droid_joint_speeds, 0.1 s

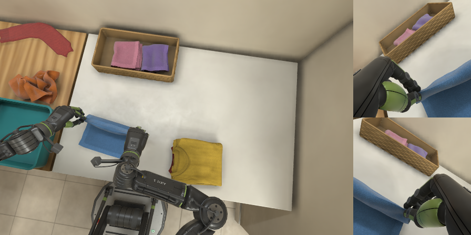R joints 68 38 -75 120 30 -84 83, 499 -84 101, 17 12 -98, 98 -5 17, 0, tips 16 41 125, 22 54 127, 4 51 125, -13 47 122, -28 49 109. L joints 76 53 -82 112 49 -54 58, 532 150 102, 12 -18 -98, -96 23 -16, 0, tips 17 -39 125, 22 -52 126, 9 -53 126, -12 -47 122, -27 -49 109. Torso joints 348. Base. Camera 449 -267 897, 19 3 -98, 16 -99 0

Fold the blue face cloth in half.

[-0.15, 0.02, -0.11, 0.26, -0.28, -0.13, 0.15, 1.00, 0.000, 0.000, 0.000, 0.000, 0.000, 0.000, 0.000, 0.000, 0.000, 0.000, 0.000, 0.000, 0.000, 0.000, 0.000, -0.20, 0.20, 0.01, 0.32, -0.34, 0.04, 0.24, 1.00, 0.000, 0.000, 0.000, 0.000, 0.000, 0.000, 0.000, 0.000, 0.000, 0.000, 0.000, 0.000, 0.000, 0.000, 0.000, 0.000, 0.000, 0.000, 0.00]
